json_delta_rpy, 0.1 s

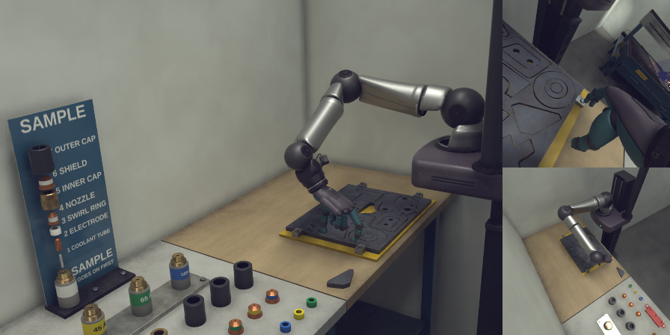R 274 316 60, 1 0 -100, -100 -7 -1, 75, tips 15 2 125, 24 91 125, 6 91 125, -10 41 63, -22 40 57. Base. Camera -360 1511 723, 58 -75 -33, -80 -59 -6

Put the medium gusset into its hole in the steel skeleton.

{"arm": {"position": {"x": -12.9, "y": 22.5, "z": -0.1}, "rotation": {"roll": -0.1, "pitch": 0.1, "yaw": -2.0}, "grip": 0.77, "thumb": {"thumb_x": -0.1, "thumb_y": 1.0, "thumb_z": 0.0}}}
